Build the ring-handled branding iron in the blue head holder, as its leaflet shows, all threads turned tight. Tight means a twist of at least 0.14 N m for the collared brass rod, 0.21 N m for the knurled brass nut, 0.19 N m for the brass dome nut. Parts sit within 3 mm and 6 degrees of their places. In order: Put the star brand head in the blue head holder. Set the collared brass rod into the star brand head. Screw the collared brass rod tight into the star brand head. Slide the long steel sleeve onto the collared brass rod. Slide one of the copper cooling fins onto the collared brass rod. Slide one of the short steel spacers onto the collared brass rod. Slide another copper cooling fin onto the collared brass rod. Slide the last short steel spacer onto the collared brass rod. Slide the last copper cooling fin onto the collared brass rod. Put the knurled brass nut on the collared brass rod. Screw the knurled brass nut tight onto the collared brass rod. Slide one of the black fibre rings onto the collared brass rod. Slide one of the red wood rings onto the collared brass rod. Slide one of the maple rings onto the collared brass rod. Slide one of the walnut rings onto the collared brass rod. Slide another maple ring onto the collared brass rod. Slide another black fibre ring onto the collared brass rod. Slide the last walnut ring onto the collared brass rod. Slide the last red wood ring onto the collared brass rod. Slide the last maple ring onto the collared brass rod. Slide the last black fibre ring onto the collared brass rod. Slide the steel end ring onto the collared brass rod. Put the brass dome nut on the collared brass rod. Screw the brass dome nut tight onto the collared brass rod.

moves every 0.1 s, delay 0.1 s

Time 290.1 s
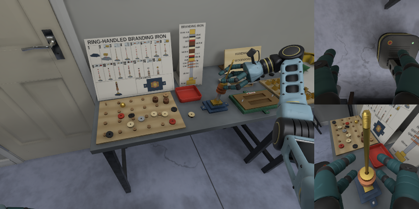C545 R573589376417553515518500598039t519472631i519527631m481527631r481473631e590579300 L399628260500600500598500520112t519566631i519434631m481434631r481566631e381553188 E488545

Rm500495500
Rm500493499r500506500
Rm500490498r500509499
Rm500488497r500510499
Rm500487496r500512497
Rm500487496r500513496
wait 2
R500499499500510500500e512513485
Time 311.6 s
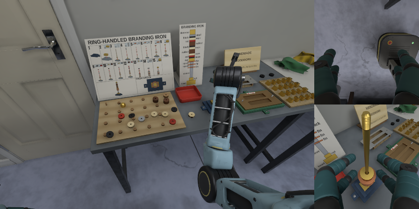C545 R575590377536555576590500457039t519472631i519528631m481528631r481472631e545611281 L399628260500600500598500520112t519566631i519434631m481434631r481566631e381553189 E488545

R502500499502455500500
R502501499501466501500
R502501499500479501500
hold
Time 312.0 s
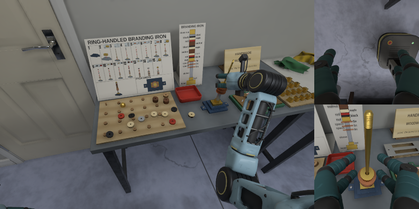C545 R574590377491553584599499511039t519472631i519528631m481528631r481472631e557613280 L399628260500600500598500520112t519566631i519434631m481434631r481566631e381553189 E488545

hold
hold
hold
Rt500504500i500496500m500492500r500508500
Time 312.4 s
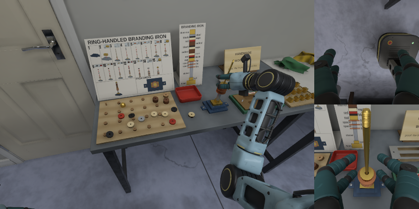C545 R574590377483553583598500520039t519472631i519528631m481528631r481472631e560612281 L399628260500600500598500520112t519566631i519434631m481434631r481566631e381553189 E488545

Rm500491500r500509500
Ri500497500m500491500r500508500
hold
Rm500494499r500506499
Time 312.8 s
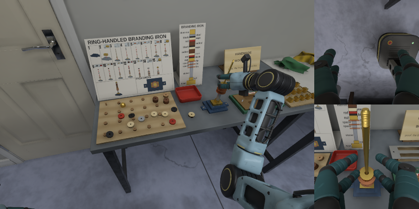C545 R574590377483553583598500520032t519476631i519524631m481521632r481479632e560612281 L399628260500600500598500520112t519566631i519434631m481434631r481566631e381553189 E488545

Rm500492498r500508498
Rm500490497r500511497
Rm500488496r500513496
Rm500487496r500513496
Rr500513496
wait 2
R501500499500505500500
R500500499500511500500
R500500499501515500500
R500499499501515500500
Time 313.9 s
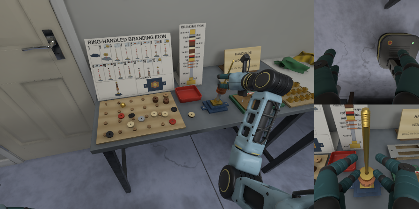C545 R574590377489553584599500513032t519476631i519524631m481520632r481480632e559612281 L399628260500600500598500520112t519566631i519434631m481434631r481566631e381553189 E488545

R501499499500511500500
hold
hold
R501500499
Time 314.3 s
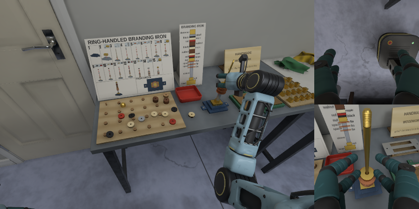C545 R574590377499553585600500502032t519476631i519524631m481521632r481481631e555613280 L399628260500600500598500520112t519566631i519434631m481434631r481566631e381553189 E488545

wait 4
R501500500
hold
hold
R501500500500506500500
R501500500500511500500
R500500500501515500500
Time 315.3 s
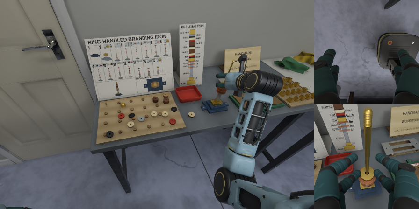C545 R574590378501553585600500499032t519476631i519524631m481521632r481481631e555613280 L399628261500600500598500520112t519566631i519434631m481434631r481566631e381553189 E488545

R500500500501515500500
R501500499501511500500
Rm500494497r500501500
R501500499500503501500m500492497r500502500
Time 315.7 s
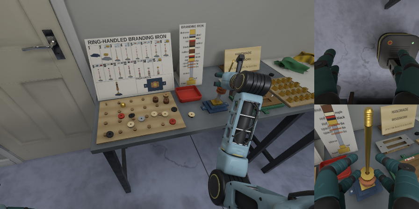C545 R574590378514553584599500484032t519476631i519524631m481522632r481481631e551613279 L399628261500600500598500520112t519566631i519434631m481434631r481566631e381553189 E488545

R501500500m500491497r500503500
Rm500489496r500506499
R501500500m500487496r500509498
Rm500487496r500511498
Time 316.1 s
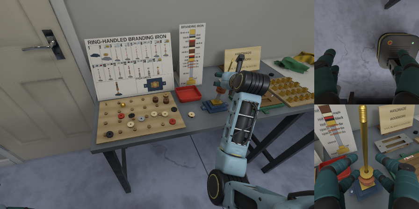C545 R574590378515553584598500483032t519476631i519524631m481520631r481479632e550613279 L399628261500600500598500520112t519566631i519434631m481434631r481566631e381553189 E488545

Rm500498500r500503499
Rm500499500r500501500
R501500500500499500500t500499500i500501500m500501500r500499500
Rt500496500i500504500m500503500r500497500
R501500500500497500500t500495500i500505500m500504500r500495500
R501500500500493500500t500497500i500503500
R501500499500489500500m500502499
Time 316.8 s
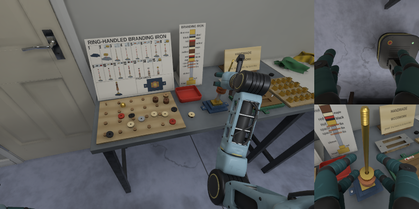C545 R574590378513553584599500484038t519473631i519527631m481523632r481476632e550613279 L399628261500600500598500520112t519566631i519434631m481434631r481566631e381553189 E488545

R502500499500491500500m500503499r500496499
Rr500498499
hold
hold
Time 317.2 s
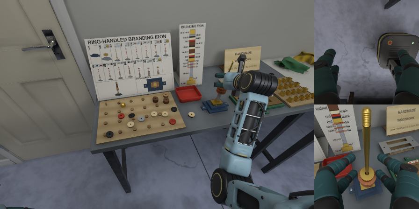C545 R574590378505553584600500494040t519472631i519528631m481526631r481472631e553613279 L399628260500600500598500520112t519566631i519434631m481434631r481566631e381553189 E488545

hold
Rt500506500i500495500m500495500r500505500
hold
Rt500506500i500495500r500505500
Rt500503499i500496499m500497499r500504499
